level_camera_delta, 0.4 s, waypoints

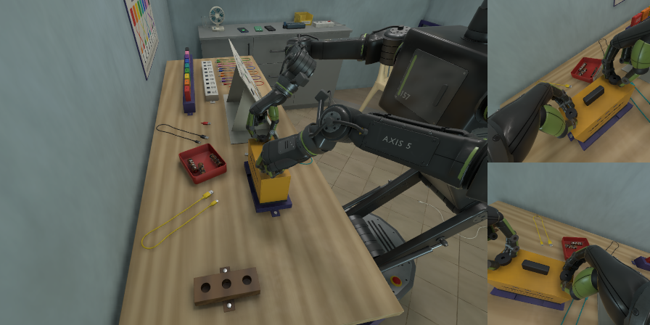R 58 427 594, 2 95 -31, -100 2 -2, 17, tips 15 31 124, 24 64 125, 6 63 124, -10 40 59, -21 40 54. L 81 426 455, 2 96 29, 100 0 -7, 18, tips 16 -31 124, 23 -65 125, 6 -63 125, -10 -41 59, -21 -40 53. Base. Camera 566, 0 67 74, 100 0 0

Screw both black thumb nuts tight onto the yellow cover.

R500500500503595499486t503517495i499492498m500495498r499502497l500501498 L499500499501547500485t500485495i499509497m500507497r499498497l500498498 B500500500
